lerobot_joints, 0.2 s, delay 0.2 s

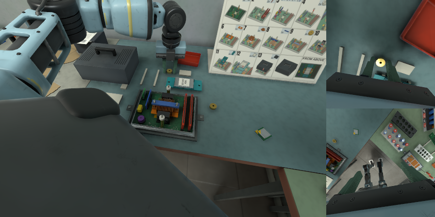R joints 152 42 -72 109 -55 115 -101, 387 -192 316, 0 0 -100, 0 -100 0, 110. L joints 129 53 -101 86 93 -84 73, 574 366 15, -1 1 -100, 66 -76 -1, 32. Torso joints 309. Base. Head 43 54. Camera 198 50 400, 43 40 -81, 69 -73 0
{"right_j1.pos": 151.6, "right_j2.pos": 41.7, "right_j3.pos": -71.7, "right_j4.pos": 108.9, "right_j5.pos": -54.8, "right_j6.pos": 115.4, "right_j7.pos": -101.0, "right_grip.pos": 100, "left_j1.pos": 128.7, "left_j2.pos": 53.5, "left_j3.pos": -101.2, "left_j4.pos": 86.3, "left_j5.pos": 93.4, "left_j6.pos": -83.9, "left_j7.pos": 73.3, "left_grip.pos": 29, "t1.pos": 308.8, "forward.pos": 0.0, "left.pos": 0.0, "turn_left.pos": 0.0, "pan.pos": 43.2, "tilt.pos": 53.9}

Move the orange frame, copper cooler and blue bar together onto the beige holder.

{"right_j1.pos": 151.6, "right_j2.pos": 41.7, "right_j3.pos": -71.7, "right_j4.pos": 109.0, "right_j5.pos": -54.8, "right_j6.pos": 115.4, "right_j7.pos": -101.0, "right_grip.pos": 100, "left_j1.pos": 131.1, "left_j2.pos": 53.8, "left_j3.pos": -99.6, "left_j4.pos": 87.0, "left_j5.pos": 94.5, "left_j6.pos": -87.5, "left_j7.pos": 73.7, "left_grip.pos": 29, "t1.pos": 308.8, "forward.pos": 0.1, "left.pos": -0.1, "turn_left.pos": 0.0, "pan.pos": 43.2, "tilt.pos": 53.9}
